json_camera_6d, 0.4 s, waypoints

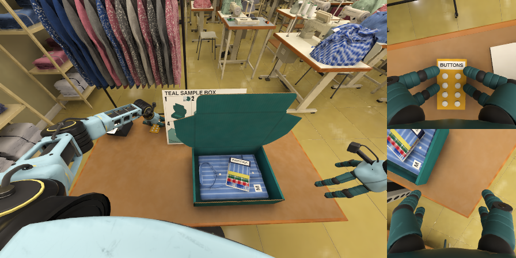R 467 165 425, -10 46 88, 86 -40 31, 110, tips 19 -63 132, 19 63 131, -19 63 131, -19 -63 131. L -235 -33 837, 6 32 95, 99 13 -11, 35, tips 19 25 110, 19 -26 110, -19 -28 112, -19 28 112. Base. Head 14 52. Camera 644, 0 -62 -79
{"right": {"position": [0.467, 0.165, 0.425], "rotation": [-0.496, -0.791, 0.358, 0.862, -0.399, 0.312], "gripper": 0.110, "thumb": [0.019, -0.063, 0.132], "index": [0.019, 0.063, 0.131], "middle": [-0.019, 0.063, 0.131], "ring": [-0.019, -0.063, 0.131]}, "left": {"position": [-0.235, -0.033, 0.837], "rotation": [0.160, -0.939, 0.304, 0.985, 0.133, -0.105], "gripper": 0.035, "thumb": [0.019, 0.025, 0.110], "index": [0.019, -0.026, 0.110], "middle": [-0.019, -0.028, 0.112], "ring": [-0.019, 0.028, 0.112]}, "base": [0.000, 0.000, 0.000], "head": [0.251, 0.902]}

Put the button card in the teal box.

{"right": {"position": [0.467, 0.164, 0.425], "rotation": [-0.496, -0.791, 0.359, 0.862, -0.400, 0.312], "gripper": 0.110, "thumb": [0.019, -0.063, 0.132], "index": [0.019, 0.063, 0.131], "middle": [-0.019, 0.063, 0.131], "ring": [-0.019, -0.064, 0.131]}, "left": {"position": [-0.236, -0.068, 0.793], "rotation": [0.159, -0.940, 0.303, 0.985, 0.132, -0.106], "gripper": 0.034, "thumb": [0.019, 0.025, 0.110], "index": [0.019, -0.026, 0.110], "middle": [-0.019, -0.020, 0.103], "ring": [-0.019, 0.020, 0.103]}, "base": [0.000, 0.000, 0.000], "head": [0.251, 0.902]}
